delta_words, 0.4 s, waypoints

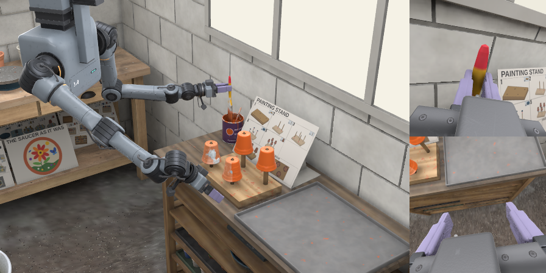R 9 1123 1651, 54 76 35, 55 0 -84, 94. L 106 1154 2606, 98 -1 21, 21 0 -98, 20. Base. Camera 2300, 0 48 88, 100 1 0

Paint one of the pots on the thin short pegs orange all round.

R down 1 L left 1 down 36 near 1 tipaway 0 close 20 B500500500
